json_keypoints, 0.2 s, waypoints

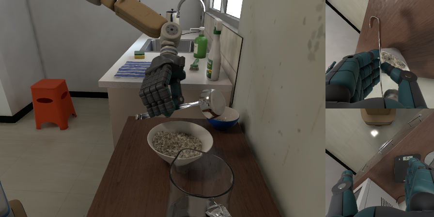R 629 28 1053, 0 0 -100, 0 100 0, 156, tips 0 -96 181, 43 93 184, 14 93 184, -14 93 184, -43 93 184. L 340 579 962, 48 -54 -69, 19 83 -52, 0, tips 0 16 179, 43 -8 182, 14 -8 182, -14 -8 182, -43 -8 182. Camera 799 159 1274, -66 60 -45, 67 74 1
{"right": {"points": [629.3, 28.5, 1173.0, 628.7, -60.0, 1053.3, 629.3, 116.4, 1052.8], "thumb": [0.0, -95.8, 180.6], "index": [42.7, 92.9, 183.7], "middle": [14.2, 92.9, 183.7], "ring": [-14.2, 92.9, 183.7], "little": [-42.7, 92.9, 183.7]}, "left": {"points": [282.0, 644.1, 1044.5, 341.7, 587.1, 956.8, 337.8, 570.5, 967.2], "thumb": [0.0, 16.2, 179.0], "index": [42.7, -7.9, 182.2], "middle": [14.2, -7.9, 182.2], "ring": [-14.2, -7.9, 182.2], "little": [-42.7, -7.9, 182.2]}}

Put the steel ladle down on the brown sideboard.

{"right": {"points": [629.2, 28.5, 1173.2, 628.5, -60.0, 1053.4, 629.1, 116.4, 1052.9]}, "left": {"points": [301.0, 609.4, 1053.6, 349.1, 553.6, 958.4, 343.7, 536.7, 967.6], "thumb": [0.0, -0.9, 171.7], "index": [42.7, -1.7, 179.6], "middle": [14.2, -3.0, 180.2], "ring": [-14.2, -1.7, 179.6], "little": [-42.7, 0.1, 178.2]}}
